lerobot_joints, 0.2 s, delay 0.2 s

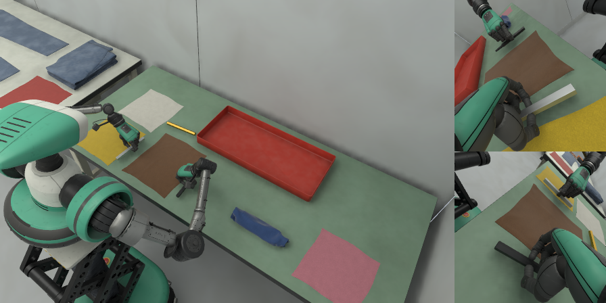R joints 33 45 -32 99 84 -81 -64, 440 -174 20, 1 -1 -100, -5 100 -1, 3, tips 18 33 107, 18 58 109, 6 45 64, -10 43 57, -22 41 52. L joints 56 58 -66 98 104 -61 -64, 449 173 19, 0 -4 -100, -3 100 -4, 3, tips 17 -33 106, 20 -58 108, 6 -45 63, -10 -42 56, -22 -42 51. Torso joints 252. Base. Camera -198 -805 1274, 55 36 -76, 58 -82 3
{"right_j1.pos": 33.3, "right_j2.pos": 45.3, "right_j3.pos": -32.4, "right_j4.pos": 99.3, "right_j5.pos": 84.3, "right_j6.pos": -81.1, "right_j7.pos": -64.0, "right_grip.pos": 3, "right_thumb_x.pos": 17.6, "right_thumb_y.pos": 33.1, "right_thumb_z.pos": 106.9, "right_index_x.pos": 18.2, "right_index_y.pos": 58.0, "right_index_z.pos": 108.9, "right_middle_x.pos": 6.4, "right_middle_y.pos": 44.8, "right_middle_z.pos": 63.7, "right_ring_x.pos": -9.8, "right_ring_y.pos": 43.3, "right_ring_z.pos": 56.7, "right_little_x.pos": -21.9, "right_little_y.pos": 41.4, "right_little_z.pos": 51.7, "left_j1.pos": 56.4, "left_j2.pos": 58.4, "left_j3.pos": -65.8, "left_j4.pos": 97.7, "left_j5.pos": 104.0, "left_j6.pos": -60.5, "left_j7.pos": -64.0, "left_grip.pos": 3, "left_thumb_x.pos": 17.3, "left_thumb_y.pos": -33.5, "left_thumb_z.pos": 106.5, "left_index_x.pos": 19.6, "left_index_y.pos": -57.9, "left_index_z.pos": 108.2, "left_middle_x.pos": 6.3, "left_middle_y.pos": -45.2, "left_middle_z.pos": 62.9, "left_ring_x.pos": -10.1, "left_ring_y.pos": -42.1, "left_ring_z.pos": 56.1, "left_little_x.pos": -21.9, "left_little_y.pos": -41.6, "left_little_z.pos": 51.1, "t1.pos": 252.3, "forward.pos": 0.0, "left.pos": 0.0, "turn_left.pos": 0.0}

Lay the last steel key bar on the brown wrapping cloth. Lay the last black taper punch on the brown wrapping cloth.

{"right_j1.pos": 33.3, "right_j2.pos": 45.3, "right_j3.pos": -32.3, "right_j4.pos": 99.5, "right_j5.pos": 84.3, "right_j6.pos": -81.1, "right_j7.pos": -63.9, "right_grip.pos": 0, "right_thumb_x.pos": 18.2, "right_thumb_y.pos": 43.1, "right_thumb_z.pos": 101.6, "right_index_x.pos": 20.0, "right_index_y.pos": 48.2, "right_index_z.pos": 103.4, "right_middle_x.pos": 6.4, "right_middle_y.pos": 44.7, "right_middle_z.pos": 63.4, "right_ring_x.pos": -9.9, "right_ring_y.pos": 43.5, "right_ring_z.pos": 56.2, "right_little_x.pos": -21.6, "right_little_y.pos": 41.4, "right_little_z.pos": 51.6, "left_j1.pos": 56.6, "left_j2.pos": 59.4, "left_j3.pos": -65.8, "left_j4.pos": 101.2, "left_j5.pos": 101.5, "left_j6.pos": -57.6, "left_j7.pos": -56.8, "left_grip.pos": 0, "left_thumb_x.pos": 18.4, "left_thumb_y.pos": -41.0, "left_thumb_z.pos": 102.4, "left_index_x.pos": 20.4, "left_index_y.pos": -49.3, "left_index_z.pos": 102.9, "left_middle_x.pos": 6.3, "left_middle_y.pos": -44.4, "left_middle_z.pos": 62.6, "left_ring_x.pos": -10.1, "left_ring_y.pos": -43.1, "left_ring_z.pos": 56.1, "left_little_x.pos": -21.4, "left_little_y.pos": -41.2, "left_little_z.pos": 51.4, "t1.pos": 252.4, "forward.pos": -0.1, "left.pos": -0.2, "turn_left.pos": 0.0}
